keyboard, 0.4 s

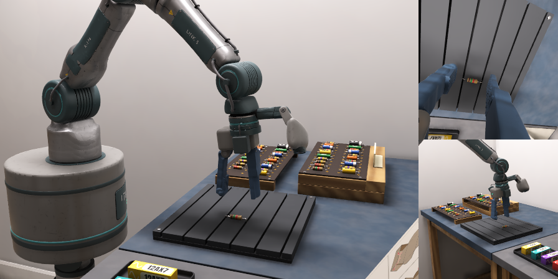R 93 336 919, 12 99 -4, 92 -13 -36, 60. Camera 394, 0 23 97, 100 1 0

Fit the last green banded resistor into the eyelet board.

> a6 f18 s23
